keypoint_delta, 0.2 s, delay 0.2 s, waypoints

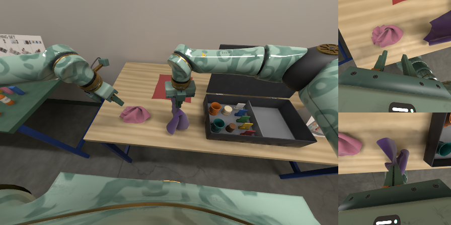R 42 399 321, 1 100 1, 100 -1 7, 2. L -225 369 320, 19 95 23, 84 -4 -55, 40. Base. Head 5 55. Camera 606, 0 82 57, 100 0 0

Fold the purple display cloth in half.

R502481501497500496505500501 L497505501513495484533495508 B500500500 E496498
